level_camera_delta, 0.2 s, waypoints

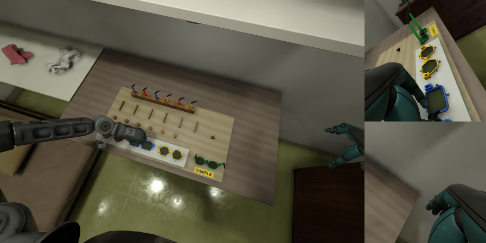R 477 480 99, 0 100 0, 30 0 96, 96, tips 15 -12 123, 21 106 124, 4 106 125, -13 107 122. L -217 763 187, 0 100 1, -100 0 7, 11, tips 15 -29 124, 15 -65 126, 6 -44 73, -10 -40 66. Base. Head 17 69. Camera 821, 0 93 36, 100 0 0

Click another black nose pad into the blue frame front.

R500500500t500500500 L495498498500473500501t500500500i500500500m500500500r500500500
